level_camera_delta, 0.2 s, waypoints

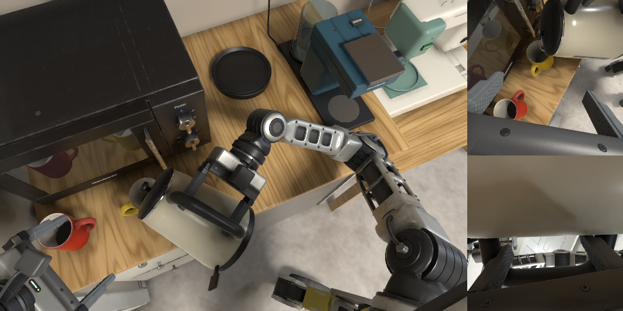R -47 572 105, -55 18 -82, 75 55 -38, 92. L -236 511 38, 22 81 54, 62 31 -72, 110. Camera 790, 1 93 37, 100 -1 0

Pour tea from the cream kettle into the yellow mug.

R496493502497500497518 L501499499500500500500
